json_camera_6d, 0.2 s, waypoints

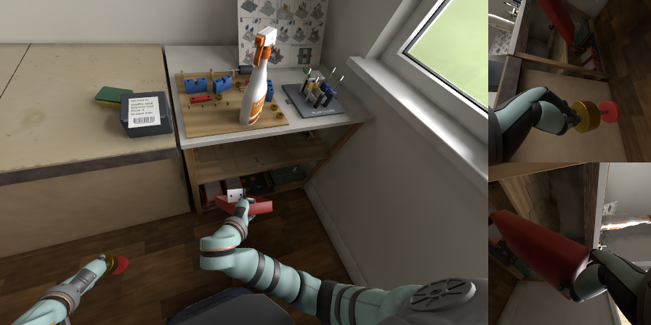R 29 153 572, 52 31 80, 4 -94 33, 0, tips 14 31 103, 18 43 104, 4 42 102. L -393 283 490, -53 29 80, -48 68 -56, 0, tips 11 -38 102, 18 -36 103, 2 -44 107. Base. Head -22 36. Camera 1156, 14 -55 -82
{"right": {"position": [0.029, 0.153, 0.572], "rotation": [-0.856, 0.140, 0.498, 0.040, -0.942, 0.334], "gripper": 0.000, "thumb": [0.014, 0.031, 0.103], "index": [0.018, 0.043, 0.104], "middle": [0.004, 0.042, 0.102]}, "left": {"position": [-0.393, 0.283, 0.490], "rotation": [0.705, 0.676, 0.216, -0.476, 0.676, -0.562], "gripper": 0.000, "thumb": [0.011, -0.038, 0.102], "index": [0.018, -0.036, 0.103], "middle": [0.002, -0.044, 0.107]}, "base": [0.000, 0.000, 0.000], "head": [-0.384, 0.627]}

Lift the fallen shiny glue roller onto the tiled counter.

{"right": {"position": [0.031, 0.143, 0.557], "rotation": [-0.859, 0.132, 0.494, 0.043, -0.944, 0.327], "gripper": 0.000, "thumb": [0.017, 0.060, 0.088], "index": [0.017, 0.032, 0.099], "middle": [0.004, 0.031, 0.095]}, "left": {"position": [-0.390, 0.272, 0.473], "rotation": [0.705, 0.675, 0.215, -0.476, 0.676, -0.562], "gripper": 0.000, "thumb": [0.015, -0.061, 0.090], "index": [0.016, -0.030, 0.100], "middle": [0.005, -0.025, 0.095]}, "base": [0.000, 0.000, 0.000], "head": [-0.381, 0.628]}
